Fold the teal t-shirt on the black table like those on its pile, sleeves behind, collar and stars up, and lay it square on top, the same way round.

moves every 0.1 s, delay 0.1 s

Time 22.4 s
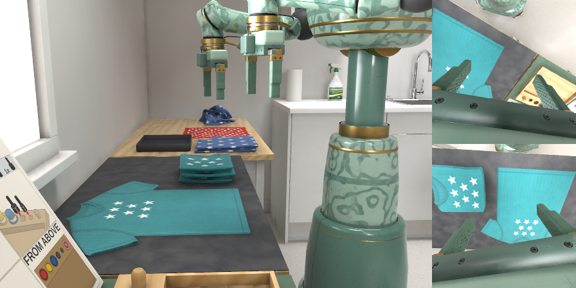C511 R497523543500600501530501405110e565470567 L522515472500600501530501405110e588465441

hold
B501499497
B503496488
B507492475
B510487462
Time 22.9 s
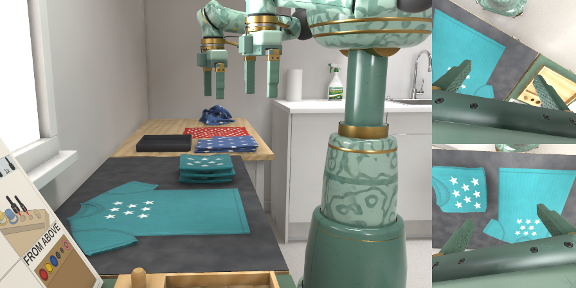C511 R496522547500600501527501404110e565470569 L520515476499600501527501404110e584465442

L498500502 B513483450
B516479440
B518477433
B519474427
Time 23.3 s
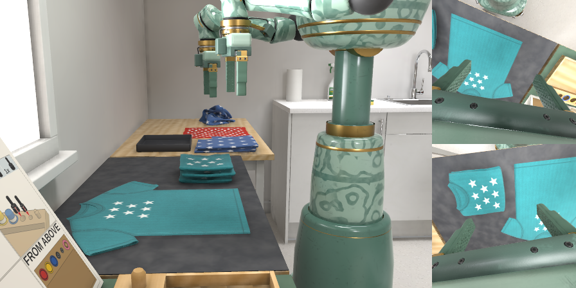C511 R494523570500600501511501401110e565470580 L505515495500600501511501401110e563465451

B520473422
B521472420
B521472419
B520473422
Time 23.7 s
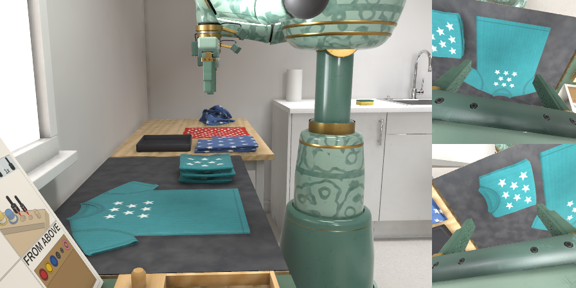C511 R497523601500600501488501401110e569470594 L491515526500600501488501401110e537465470

B518475427
B517477434
B515480442
R501499499 B513483452
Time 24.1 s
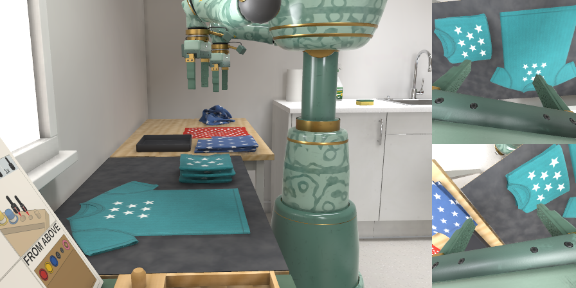C511 R506523627501600501468501405110e575470606 L485515554500600501469501405110e520465490

B510487463
B507492475
B503496488
hold
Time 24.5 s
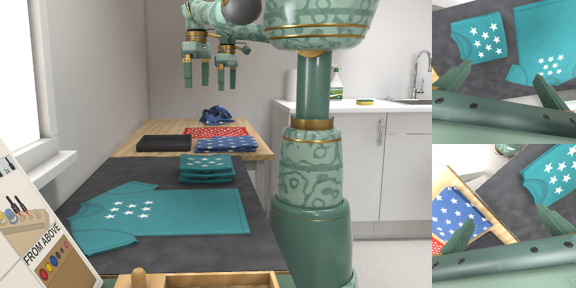C511 R511523637501600500461501408110e578470610 L484515566500600501461501408110e513465499

hold
hold
hold
hold
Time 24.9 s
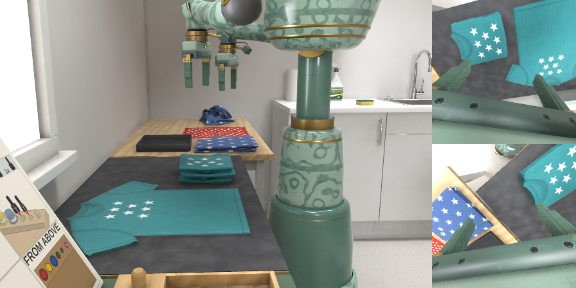C511 R511523636501600501461501408110e578470610 L484515566500600501461501408110e514465499

R500499496 L496498500500507500500
R500497491500499500497 L492495499500514500497
R500496488500498500500 L489494499500518500500
R500496488500498500500e504500499 L488494500500518500500
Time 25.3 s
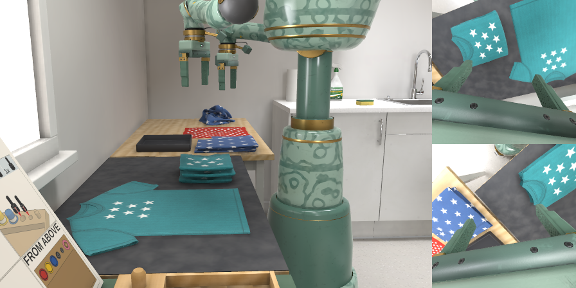C511 R510522633500600501462501407107e578470608 L481514565500600501447501415107e510464499

R500496488500498500500e505501502 L489495500500518500500
R501496487500498500495e504501500 L489495500500518500495
R500495485500498500500e503501496 L490495500500518500500
R500495484500498500500e502500498 L489494500500518500500
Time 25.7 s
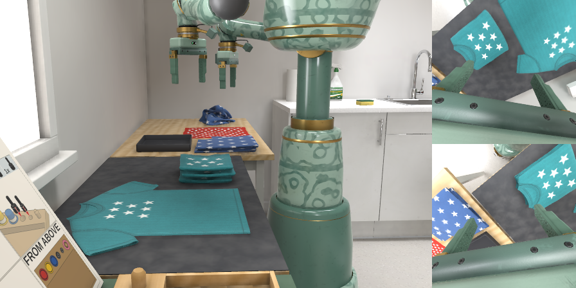C511 R511520628500600501465501406102e580470608 L477512566500600501426500432102e505462498

R500495483499498500500e502500497 L490495500500518500500
R500495484499498500495e503500498 L489495500500518500495
R500495483500497500500e502500497 L489495500500518500500
R500494482500497500497e502500499 L489495500500518500497
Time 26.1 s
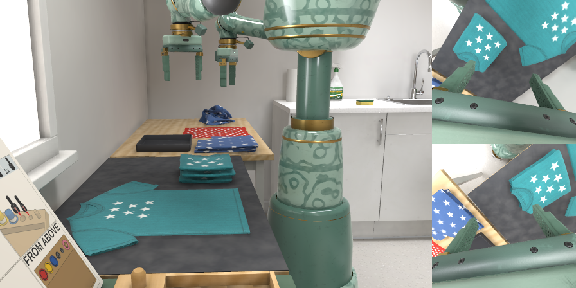C511 R510518620500600501469501405094e581470607 L472510566500600501410500457094e501459499

R500494481500497500500e502500501 L490495499500517500500
R500494481500498500500e501500499 L490495499500517500500
R500494480500498500500e501500499 L489495500500518500500
R500494480499497500495e500500500 L489495500500518500495
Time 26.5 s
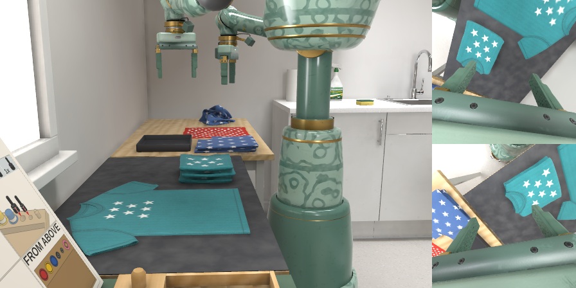C511 R510516613500600501471501404094e582470607 L468508565500600501402500478094e497456499

R500494480499497500500e499500498 L490496500500518500500
R500493479500497500500e499500497 L490495500500518500500
R500493478500497500500e498500500 L490495500500518500500
R500493479500497500495e497500502 L489495500500517500495
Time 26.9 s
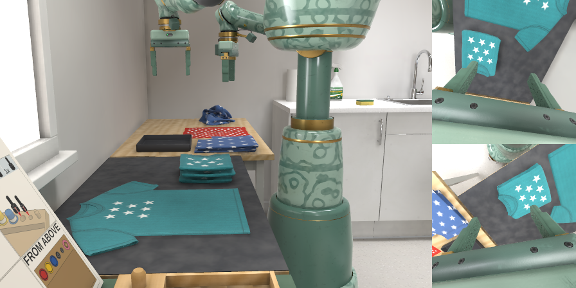C511 R510513604500600501476501403089e581470606 L463506566500600501400500505089e494454499

R500494479499497500500e497499498 L489496500500517500500
R500494478499496500497e496499496 L489496500500518500497
R500493477500496500500e495499499 L490496500500518500500
R500493478500497500500e494500502 L490496500500518500500
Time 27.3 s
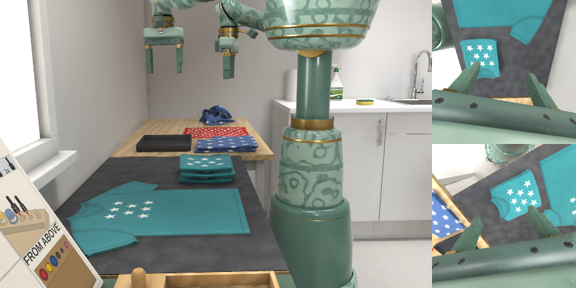C511 R510511595500600501481501402081e580470606 L459504566500600500405500530081e491451500

R500493478500497500500e493499502 L490496500500518500500
R500493478500497499495e492499501 L490496500500518500495
R500493478499497499500e492499501 L490496500500517500500
R500494478499497500500e492499501 L490496500500517500500
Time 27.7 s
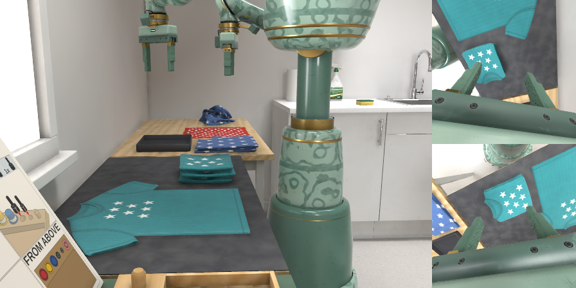C511 R510508586501600501485501401076e577470606 L454503566501600500416500554076e488449501

R500493478500497500500e491498501 L490496500500518500500
R501493478500497500495e490498501 L490496500500518500495
R500493479499497500500e489498501 L490496500500518500500
R500494479499497500497e489498501 L489496500500518500497
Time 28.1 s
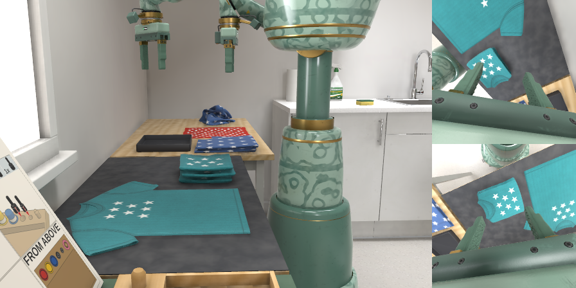C511 R510505577500600501489501401071e573469607 L450502565501600500432501574071e486447502

R500493479500497500500e487497501 L489496500500518501500
R500494479500497500500e487496501 L490497500500518500500
R500494480499497500500e486496501 L490496500500517500500
R500493480499497500495e486496501 L490496501500517500495
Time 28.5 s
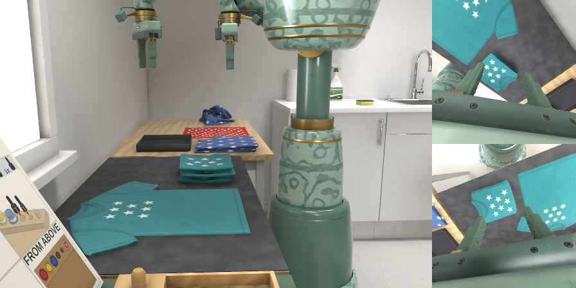C511 R510503568500600500493500400068e567468607 L446500566500600500454500589068e484444504

R501494481500497500500e485495501 L490497500500518500500
R500494482500497500497e484494502 L489496500500518500497
R500494482e483494502 L490497500500518500500
R500494482499498500500e483494502 L490497500500518500500
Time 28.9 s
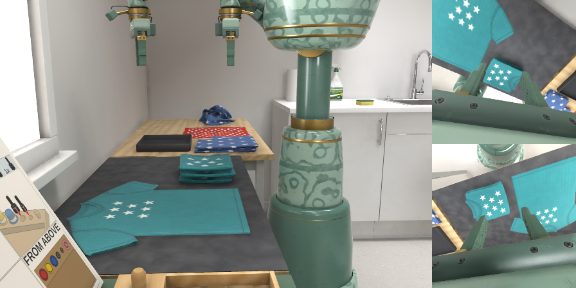C511 R510500561500600501497501400060e561465607 L441499566500600500478501598060e482442506

R501495483499497500500e483493502 L490497501500518500500
R501495485500497500495e483492502 L490497500500518500495
R500495486500498500500e485492499 L490497500500518500500
R500496487499498499500e487493499 L491496500501516500500
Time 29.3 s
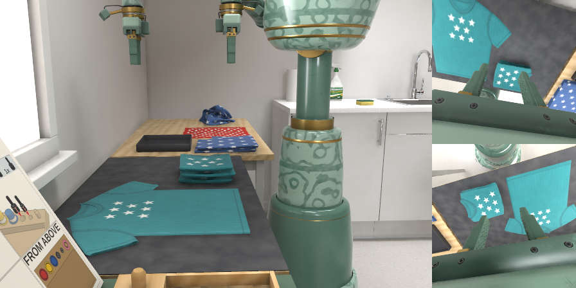C511 R510498554500600501501501400055e554462608 L437498566500600499504501600055e480439508

R500497491e484491506 L495498500501510500500
Re479488515 L498499500500504500500
R501499500e477486519
R501500501500500500497e478484518 L500499501500500501497
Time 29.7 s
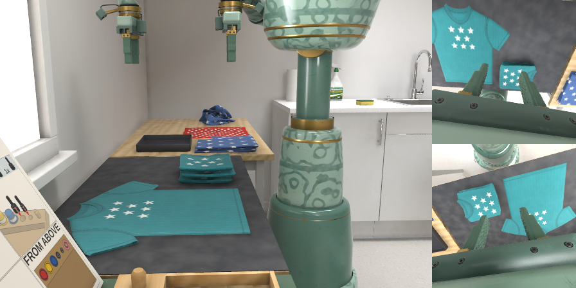C511 R510498552500600500502500400055e546458612 L435497566501600500514500599055e480438509

R501499497e481486510 L497499500500506501500
R501497491500499500500e486489500 L493498499500513500500
R500496488500498500500 L491497499500517499500
R500496489 L490497500500517500500
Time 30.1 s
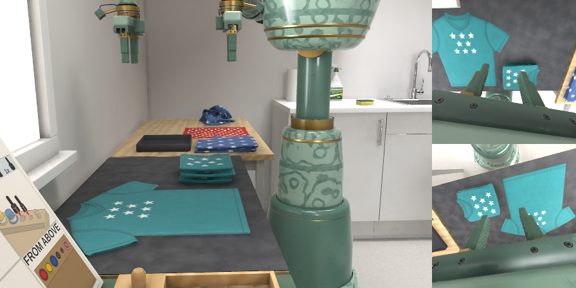C511 R510497548500600500503500400052e540453613 L432497566500600500532500595052e479437510

R500498494 L494498501500512500500
R501499498500499500497 L498499501500505500497
R501499500 L500499500500501500497
hold
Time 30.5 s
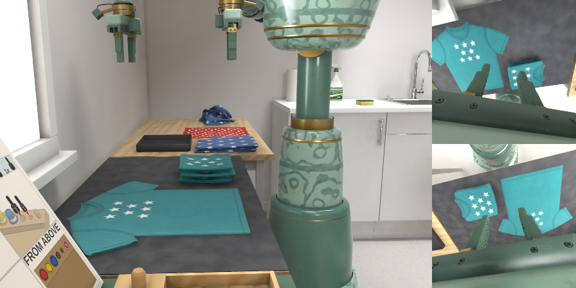C511 R510497547500600500504500400049e539453612 L431496566500600500539500592049e478436511

hold
L501500500
hold
hold
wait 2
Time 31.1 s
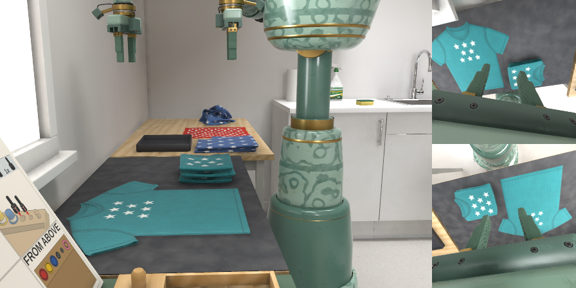C511 R510496547500600500504500400049e539453612 L431496566500600500539500592049e478436511

R500500500 L500500500
R500503500e497501502 L500503500e500504500
R500507500e494502504 L500506500e500508500
R501511500e493505505 L501511500e501512500
R500514500e493508504 L500514500e501515500
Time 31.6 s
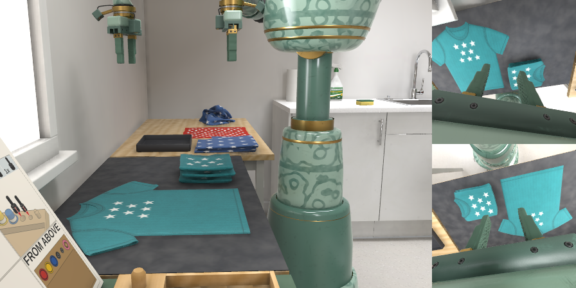C511 R510499547500600500504500400049e537454613 L431498566500600500539500592049e478438511

R501518500e494513504 L500518500e500520500
R500521500e494516504 L500521500e500523500
R500525499e495518503 L501525500e501524500
R500527500e496518502 L501527500e501524501
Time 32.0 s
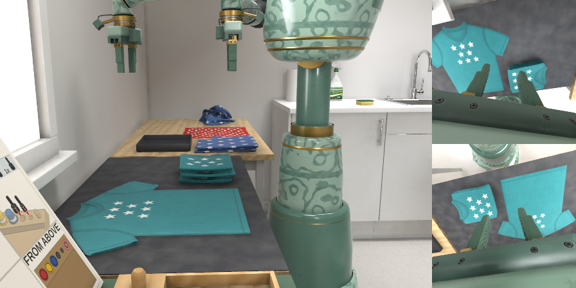C511 R510507547500600500504500400049e535460614 L431507566500600500539500592049e479447512

R501525500e496518503 L500525500e501523501
R501523500e496518503 L500523500e500523500
R501522500e496519502 L500522500e500523499
R500522500e496519502 L500522499e500523499
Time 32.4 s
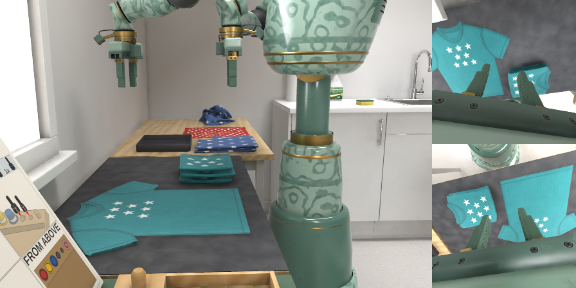C511 R510518547500600500504500400049e533468615 L431517566500600500539500592049e479457512

R500521500e496519502 L500522500e500523499
R501522499e496519501 L501522500e500523500
R501521499e496519501 L501521500e500523499
R500521500e496519502 L500521500e500523499
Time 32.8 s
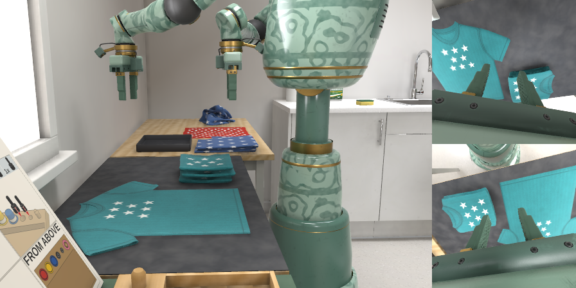C511 R510527547500600500504500400049e532476615 L431527566500600500539500592049e479467512

R500523500e496520502 L500523500e499523500
R501522500e496519502 L500522500e499523499
R501522500e496519502 L500522500e499523499
R500521500e496519502 L501521500e499523499
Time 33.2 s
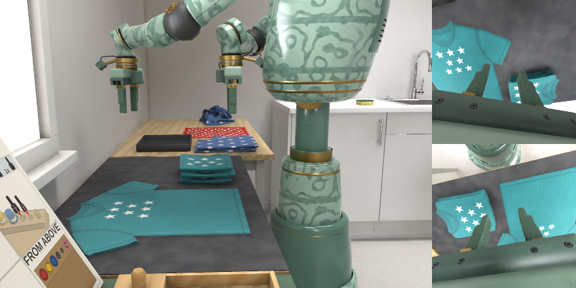C511 R510536547500600500504500400049e530484616 L431536566500600500539500592049e478477511

R500521500e496519502 L501520500e499523499
R500521500e496519501 L500521500e499523499
R501522500e496519502 L500523500e499524500
R501521500e496519502 L501522500e499524499
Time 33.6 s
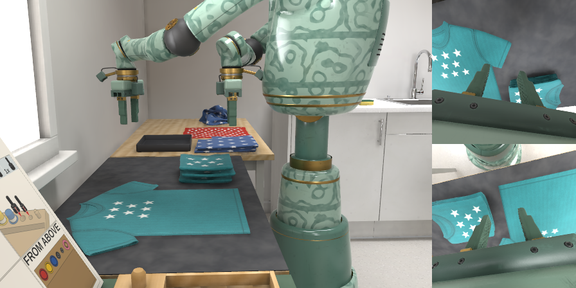C511 R510546547500600500504500400049e528492617 L431546566500600500539500592049e478486511

R500521500e496519502 L501521500e499523499
R500520500e495518501 L501520500e498522499
R500521500e495518502 L500520500e498522499
R501520500e495518502 L500520500e498523499
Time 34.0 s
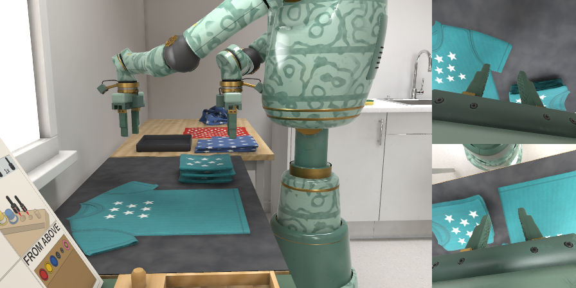C511 R510554547500600500504500400049e527499617 L431555566500600500539500592049e477496510

R501521500e495518502 L500521500e498523499
R501521500e494518502 L501521500e498523498
R500522500e494518501 L501521500e497523498
R500521500e494518501 L500521500e497523498
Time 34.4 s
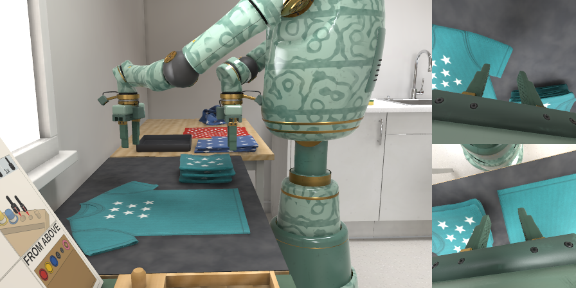C511 R510563547500600500504500400049e524507618 L431563566500600500539500592049e477506510

R500520500e493517502 L500520500e497523498
R500520500e492516502 L500520500e497523498
R501519500e491515502 L500519500e497523497
R501515500e490513502 L500515500e496522496
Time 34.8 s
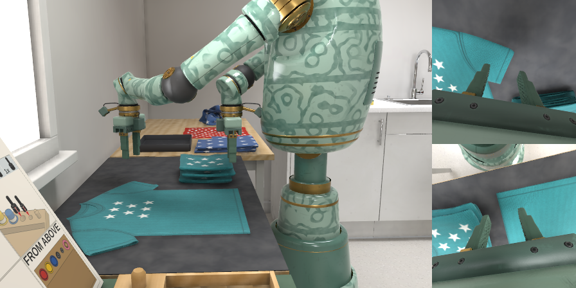C511 R510573547500600500504500400049e521514618 L431573566500600500539500592049e475515509

R500511500e491509501 L501511500e496517496
R500508500e493502500 L501507500e497510498
Re495497500
hold
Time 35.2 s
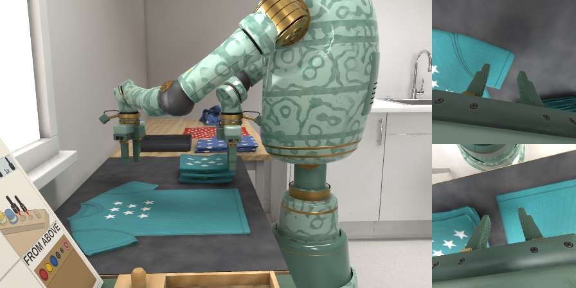C511 R509576547500600500504500400049e518515618 L431576566500600500539500592049e474520507

hold
hold
R501503500 L500503500
R501506499 L500506499
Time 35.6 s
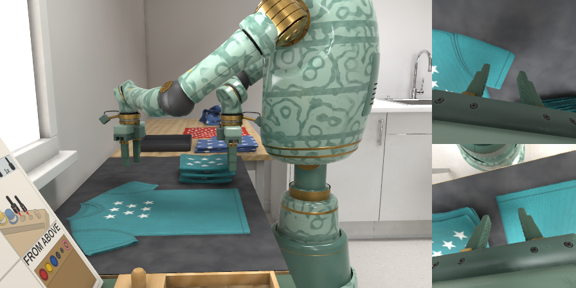C511 R510577547500600500504500400049e518515618 L431577566500600500539500592049e474520508

R501509499 L501509499
R501510499 L501510499
R501511500 L500511500
R500511500 L500511500
